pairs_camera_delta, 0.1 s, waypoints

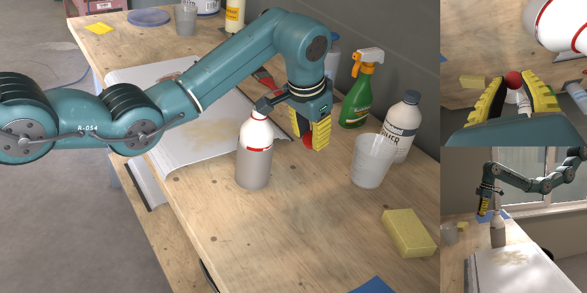R 181 -16 821, 22 65 73, -54 -54 65, 29. Camera 645, 4 -78 -62

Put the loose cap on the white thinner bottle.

position x=-9 y=-23 z=-12 rotation rx=-9.3 ry=-24.7 rz=-28.0 grip=-22
